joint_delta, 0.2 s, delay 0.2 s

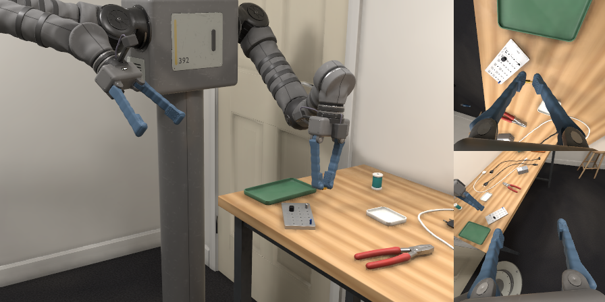R joints 34 106 -43 140 73 -33 -137, 460 -343 250, 71 30 -64, 41 -91 3, 124. L joints 43 1 -29 84 88 -147 93, 586 35 68, 7 -16 -98, 4 99 -16, 16. Camera 1452 -921 522, -76 58 -28, 61 80 0

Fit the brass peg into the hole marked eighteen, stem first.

R500500500500500499501500 L539559360537586540400496
